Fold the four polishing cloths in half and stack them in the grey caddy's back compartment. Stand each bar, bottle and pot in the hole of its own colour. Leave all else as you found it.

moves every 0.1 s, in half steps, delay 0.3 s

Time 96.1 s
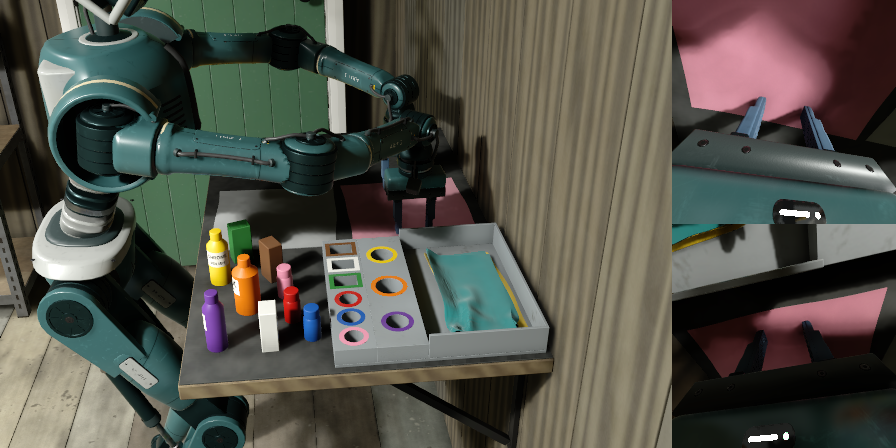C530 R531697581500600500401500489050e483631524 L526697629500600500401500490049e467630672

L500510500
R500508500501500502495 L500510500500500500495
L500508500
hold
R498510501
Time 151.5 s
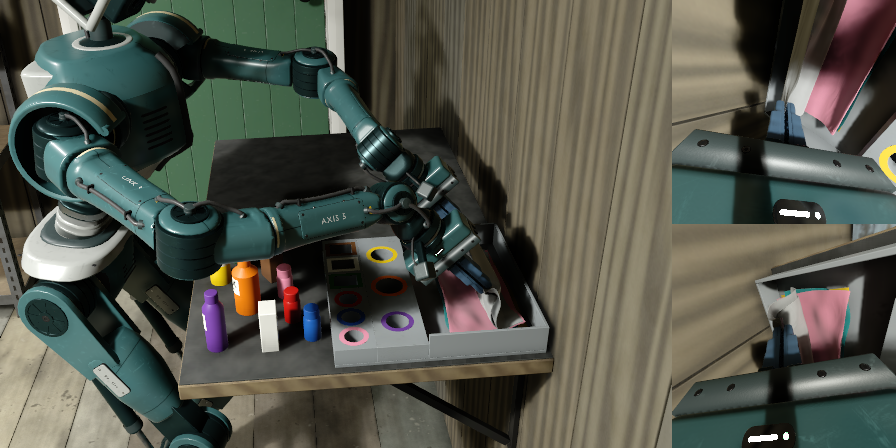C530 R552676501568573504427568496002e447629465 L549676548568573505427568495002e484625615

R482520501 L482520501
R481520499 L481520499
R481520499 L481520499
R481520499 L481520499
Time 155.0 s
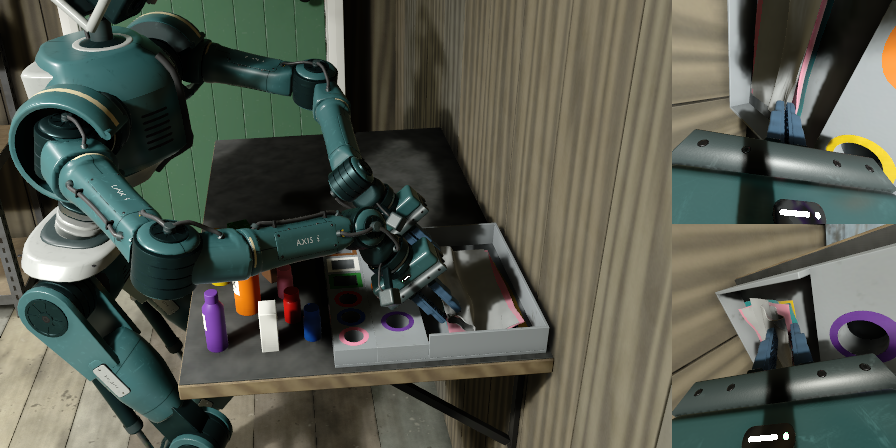C530 R539688500565576503424565496019e440632459 L537689548568573505427568495002e484631616

hold
R500500500500500500494
hold
hold
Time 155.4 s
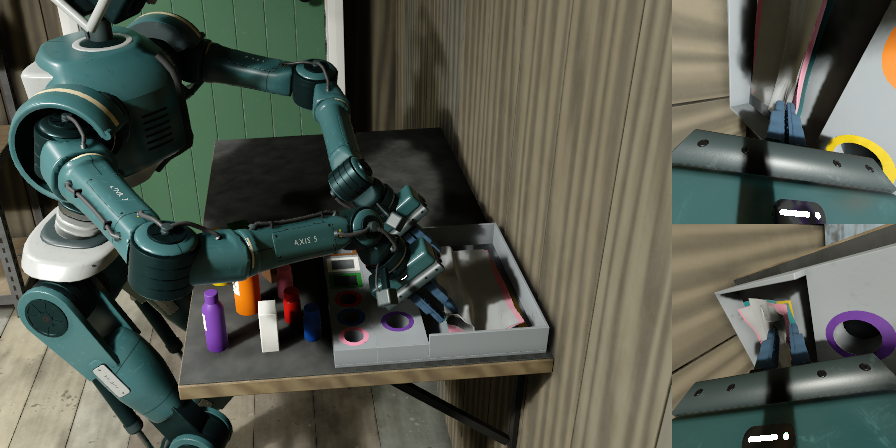C530 R538688500565576503424565496016e439632459 L537689548568573505427568495002e484631616

hold
R500500500500500500497
hold
R500500500500500500505
hold
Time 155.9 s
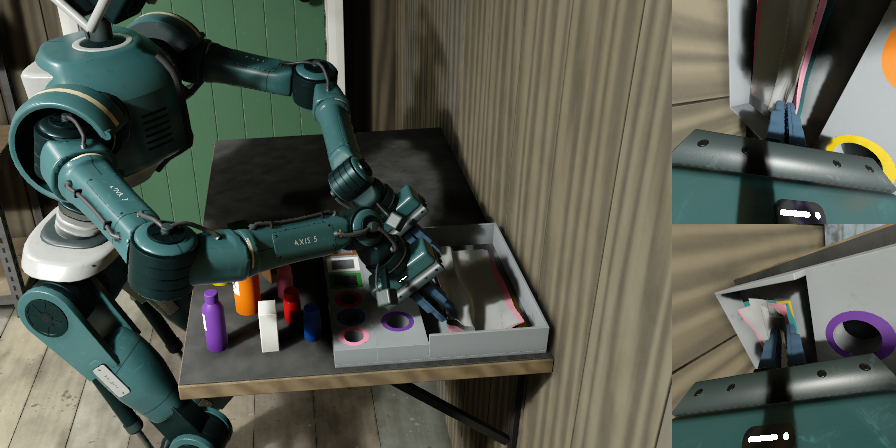C530 R538688500565576503424565496010e439632459 L537689548568573505427568495002e484631616

R500500500500500500495
hold
hold
hold
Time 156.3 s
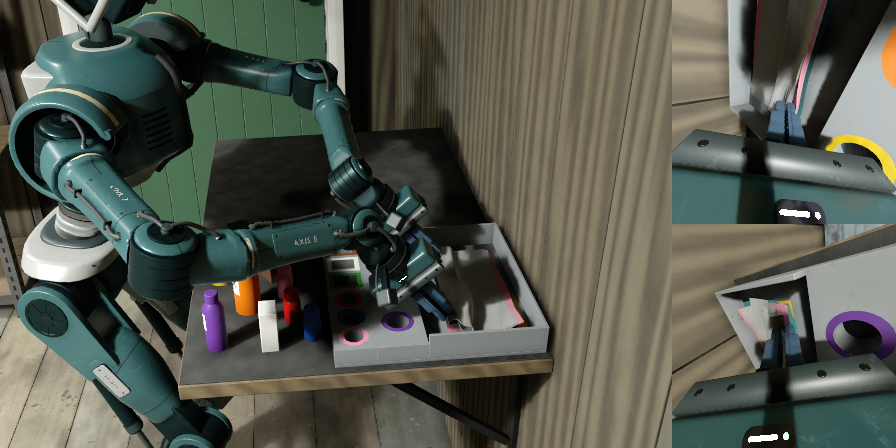C530 R538688500565576503424565496006e439632459 L537689548568573505427568495002e484631616

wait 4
L500498500
R500496500 L500494500
R502492501 L502490499
R506490500500498500500 L502488499499502502500
R508488500 L502484501
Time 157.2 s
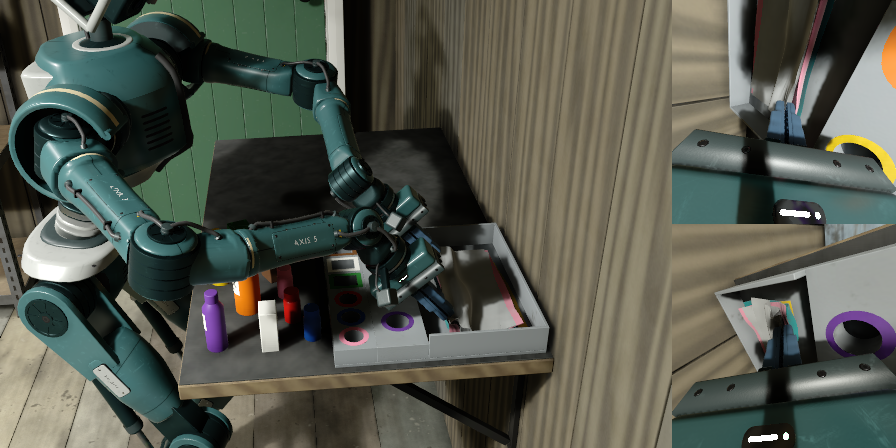C530 R538688500565576503424565496002e439632459 L537689548568573505427568495002e484631616

R508484500 L502480501499500502500
R511480501 L504476501501500502500
R513476501501500498500 L508476500501500504500
R517474502 L513472501
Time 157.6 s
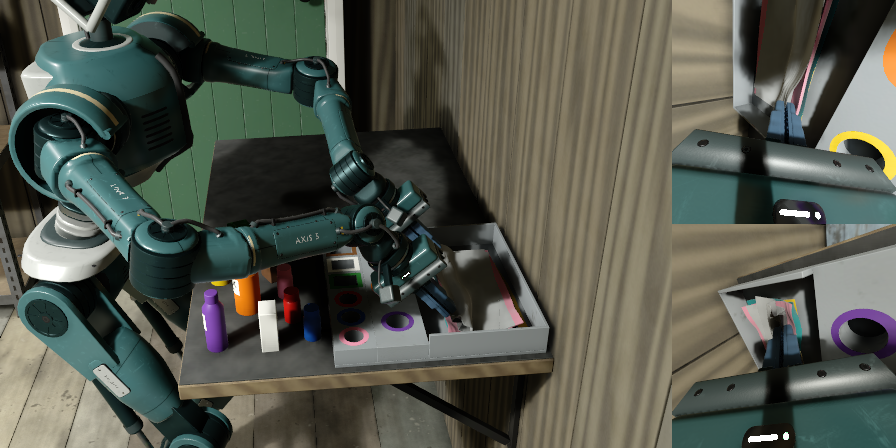C530 R539686500565576504424565495002e440631459 L537686548567574504426567495002e484630617

R519474501 L516470500
R521472501 L519472501
R523470500 L521472503
R523470500 L523470502
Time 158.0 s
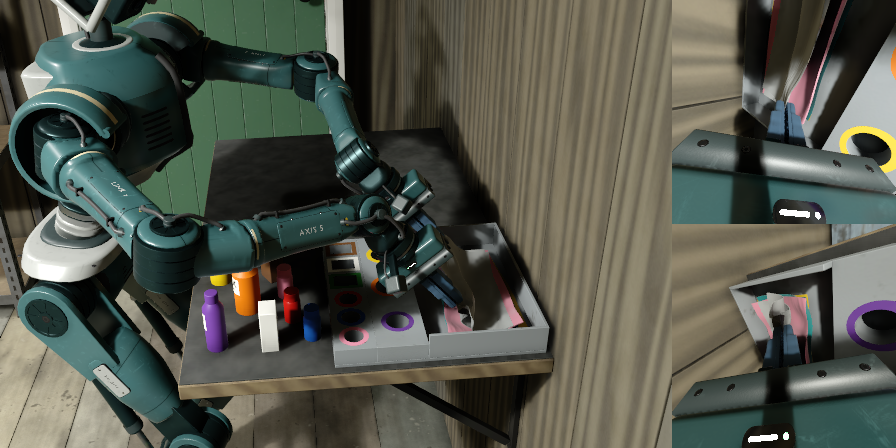C530 R541681500565576504425565496002e441630460 L539681548566575504425566496002e485627617

R523470502 L523468500
R523470502 L523470500
R523470500 L523470500
R523472502 L523472500
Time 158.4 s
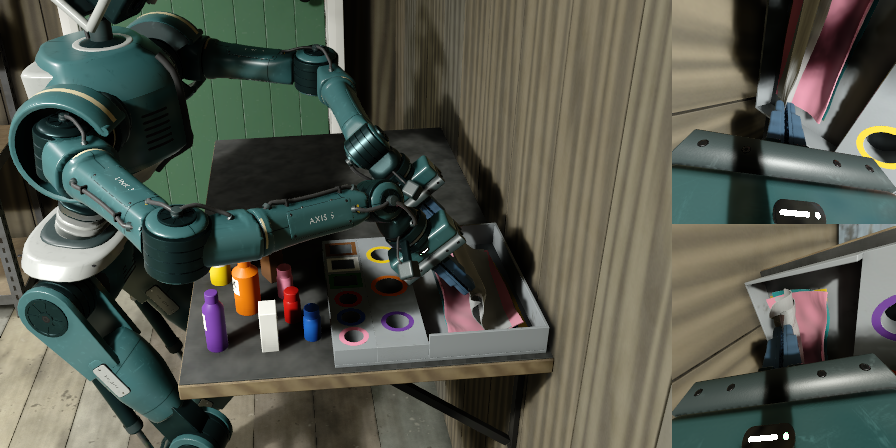C530 R546675500565576504424565496002e444628462 L543675548566575504425566495002e485624617

R525472502 L523472500
R525472502 L523472502
R525472500 L523470502
R523472502 L523472502
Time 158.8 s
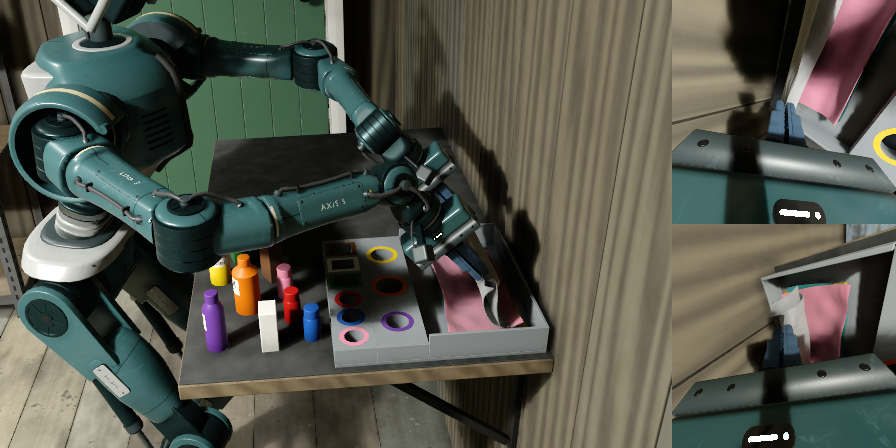C530 R551669501565576504424565496002e447625465 L548669548566575504425566496002e485621615

R521472501 L523474500
R519476501e514482515 L519476501
R516482500 L515480500
R513488501 L511488501
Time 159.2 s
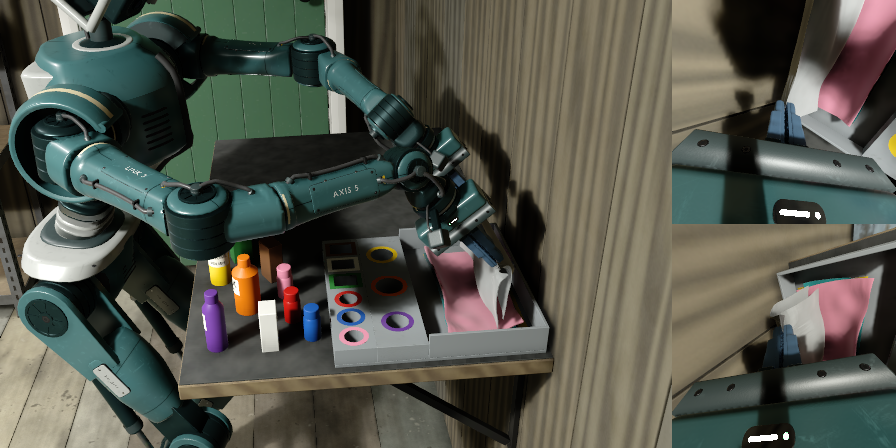C530 R556663501565576504424565496002e451623469 L553663549566575504425566496002e484618614

R506492500 L508492500
hold
hold
hold
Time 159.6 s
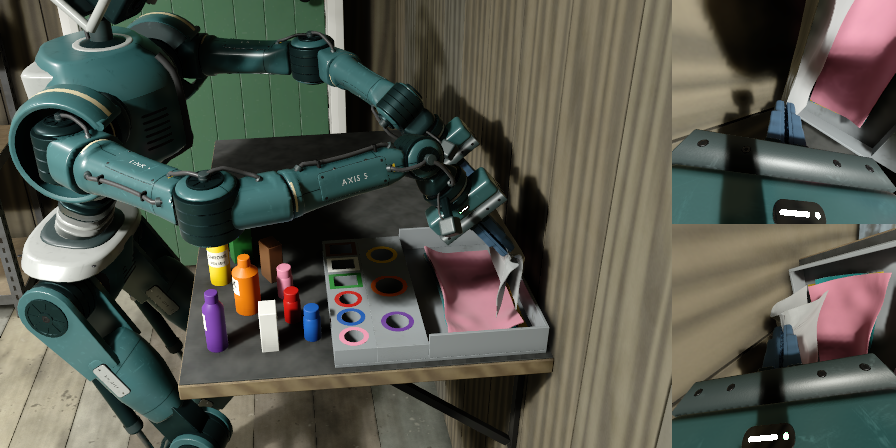C530 R560659501565576504424565496002e454620472 L557659549566575504425566496002e484617612

R502500499
hold
hold
hold
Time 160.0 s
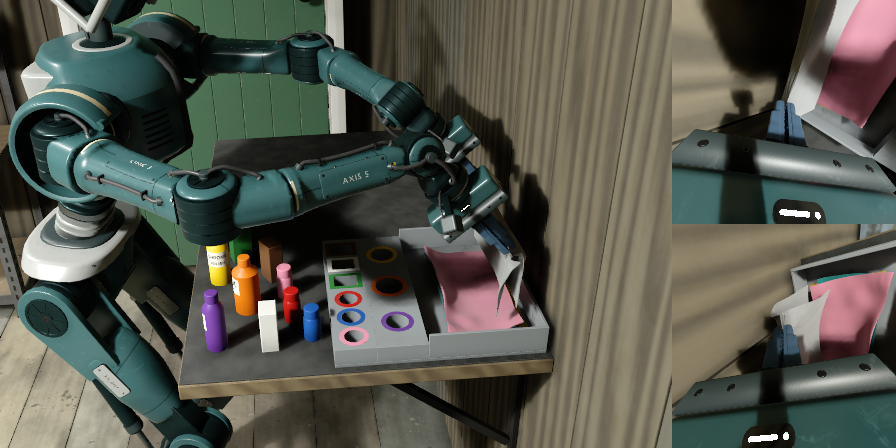C530 R560658501565576504425565496002e454620472 L557658549566575504425566496002e484616611

hold
hold
hold
hold
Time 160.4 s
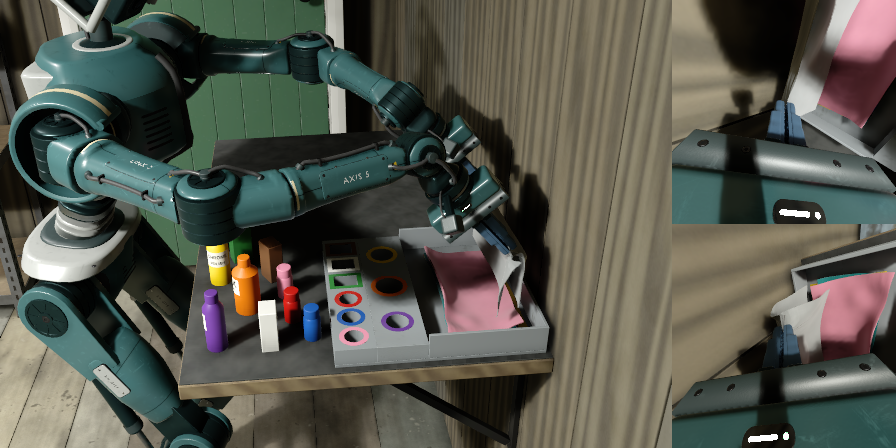C530 R560658501565576504425565496002e454620472 L557658549566575504425566496002e484616612

hold
hold
hold
hold
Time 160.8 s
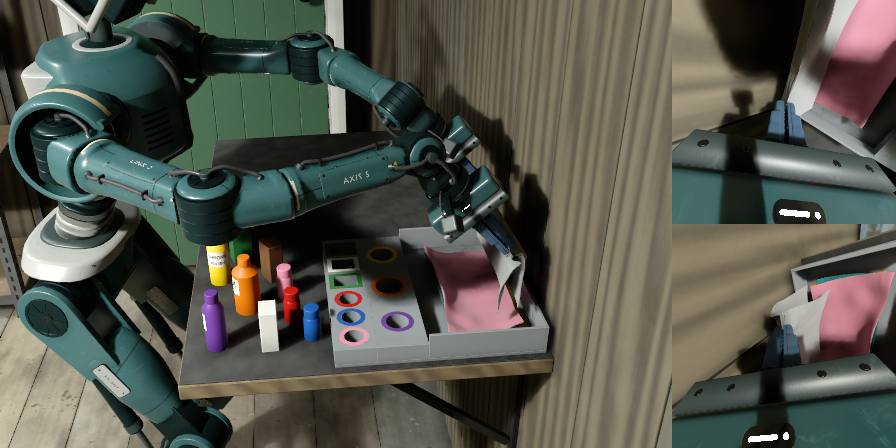C530 R560659501565576504424565496002e454620472 L557658549566575504425566496002e484616612

hold
hold
R500498500 L502498501
R502496501 L504498501
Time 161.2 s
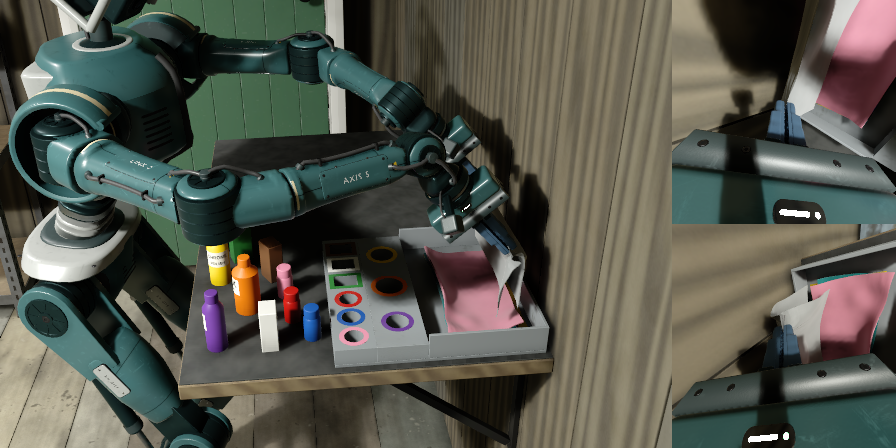C530 R560659501565576504424565496002e454620472 L557658549566575504425566496002e484616612

R506494500499500496500 L506496500499500498500
R511494501 L510494499499500496500
R515496500500500494500 L515494502500500494500
R519496501500498494500 L519496501500500494500
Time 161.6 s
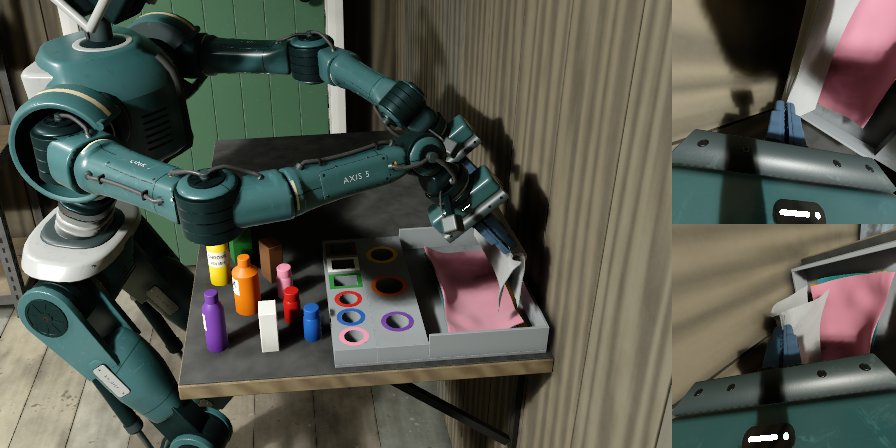C530 R560658501565576504425565496002e454620472 L558658549566575504425566496002e484616611

R521500501500500494500 L521500503500500494500
R521502501500500494500 L519504501500500494500
R517506502500500494500 L517508502500500494500
R513510501498500494500 L513510501
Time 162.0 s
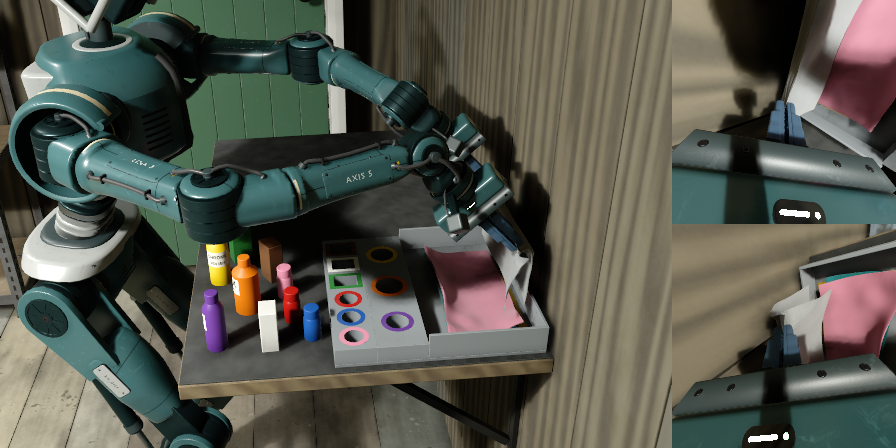C530 R563657501568573505427568495002e455621473 L560657549568573504427568495002e483616611

R508512500 L508510500499500496500
R506512498 L506512498
R504512499 L502512501
R500514500 L500512500
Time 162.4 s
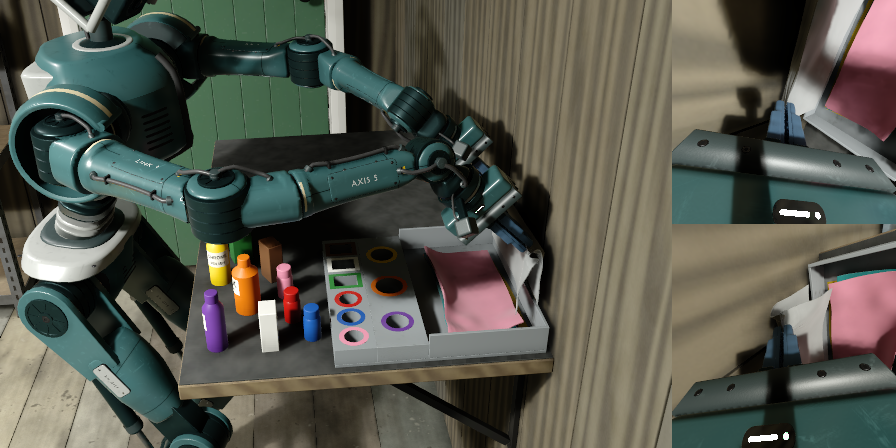C530 R567658502571570505430571495002e456622476 L564658549571570504430571496002e483618609

R498514501 L500514500
R498514501 L498514499
R496514499 L494514500
R492514500 L492514500
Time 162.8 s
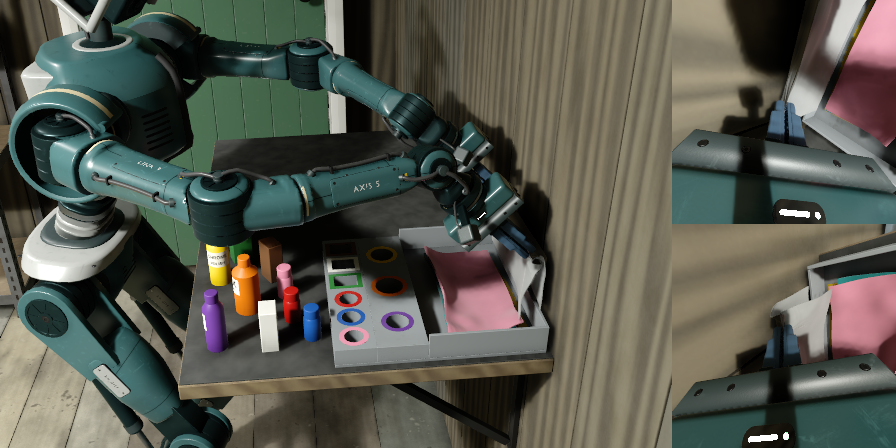C530 R568661502571570504430572495002e457623476 L565661549572570504431572495002e483619609

R487512499 L490514501501500502500
R483512498501500502500 L485512500
R481514499 L483512498
R481516499 L481514499
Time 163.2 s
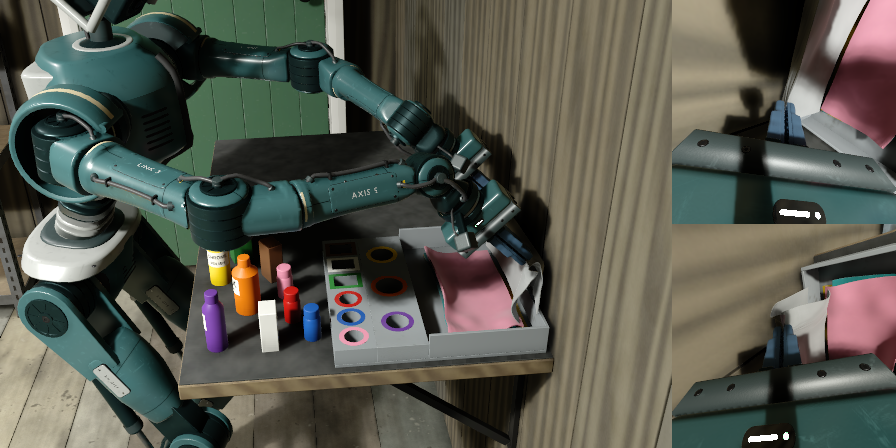C530 R567664502571570504430571495002e456625475 L564664549572570504430572495002e483620610

R481516499501500502500 L482516501501500502500
R481516499 L481518499
R481518499 L481520499501500502500
R481520499501500502500 L481520499
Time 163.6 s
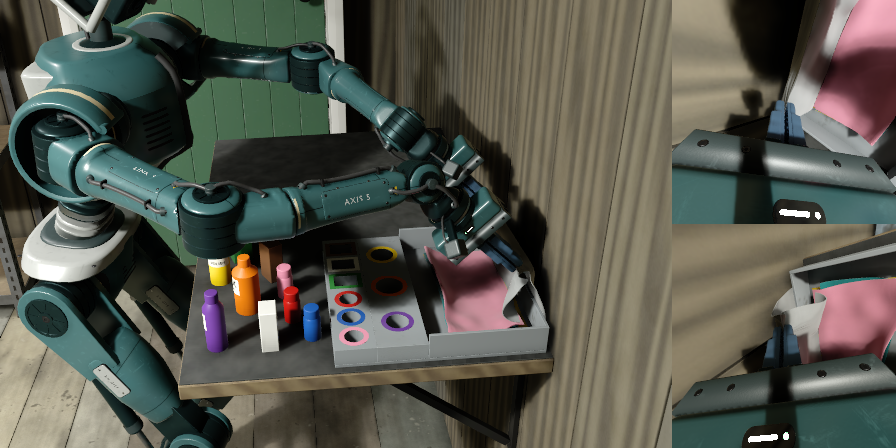C530 R563667501571571504430571495002e454626472 L560667549571570504430571496002e484621611

R481520499 L481520499
R481520499 L482520501501500502500
R481522499 L481520499
R481520499e493498489 L481520499
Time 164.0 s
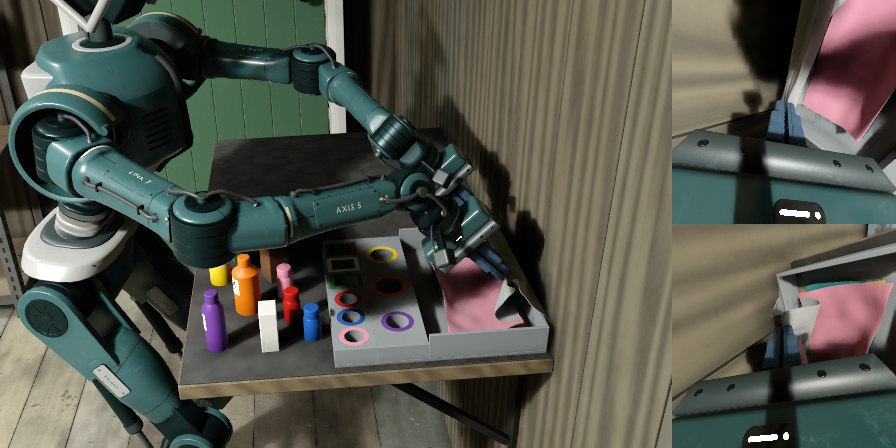C530 R559671501570571505429570495002e451627469 L556671549570571504429570496002e484623613

R481520499501500502500e491498490 L481522499
R481518499 L481520499501500502500
R481520499499500502500 L481520499
R481522499 L481520499
